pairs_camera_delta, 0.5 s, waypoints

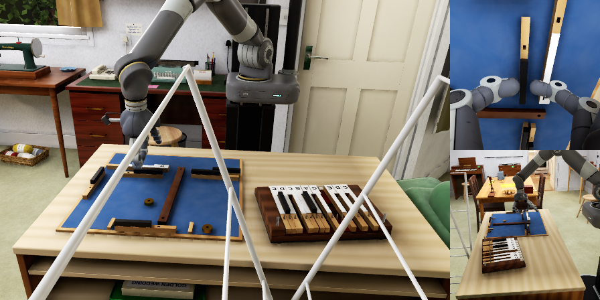R -258 35 1117, -3 89 46, 3 -46 89, 13, tips 0 -20 158, 30 125 157, 0 17 160, -30 125 157. Base. Camera 570, 3 -91 -42

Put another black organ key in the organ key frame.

position x=-1 y=+23 z=+11 rotation rx=+0.1 ry=-0.2 rz=+0.1 grip=+1 thumb thumb_x=+0 thumb_y=+0 thumb_z=+0 index index_x=+0 index_y=+0 index_z=-1 middle middle_x=+0 middle_y=+0 middle_z=+0 ring ring_x=+0 ring_y=+1 ring_z=-1 | base forward=+0 left=+0 turn_left=+0.0
